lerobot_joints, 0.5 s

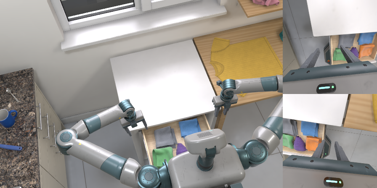R joints 100 58 -108 132 -88 77 73, 439 -260 865, -5 7 -100, 0 -100 -7, 42. L joints 94 56 -102 128 -87 76 76, 461 233 859, -6 -14 -99, 10 -99 13, 91. Torso joints 636. Base. Camera -335 254 2536, 52 -5 -85, -22 -97 -8
{"right_j1.pos": 100.2, "right_j2.pos": 58.1, "right_j3.pos": -107.6, "right_j4.pos": 132.2, "right_j5.pos": -88.2, "right_j6.pos": 76.7, "right_j7.pos": 72.9, "right_grip.pos": 33, "left_j1.pos": 94.3, "left_j2.pos": 55.8, "left_j3.pos": -101.5, "left_j4.pos": 127.9, "left_j5.pos": -87.1, "left_j6.pos": 75.7, "left_j7.pos": 76.1, "left_grip.pos": 71, "t1.pos": 636.3, "forward.pos": 0.0, "left.pos": 0.0, "turn_left.pos": 0.0}

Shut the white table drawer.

{"right_j1.pos": 99.8, "right_j2.pos": 57.7, "right_j3.pos": -107.7, "right_j4.pos": 131.1, "right_j5.pos": -88.0, "right_j6.pos": 76.5, "right_j7.pos": 72.1, "right_grip.pos": 33, "left_j1.pos": 94.0, "left_j2.pos": 55.4, "left_j3.pos": -101.6, "left_j4.pos": 126.8, "left_j5.pos": -86.9, "left_j6.pos": 75.6, "left_j7.pos": 75.3, "left_grip.pos": 71, "t1.pos": 636.2, "forward.pos": -63.5, "left.pos": 0.0, "turn_left.pos": 0.0}
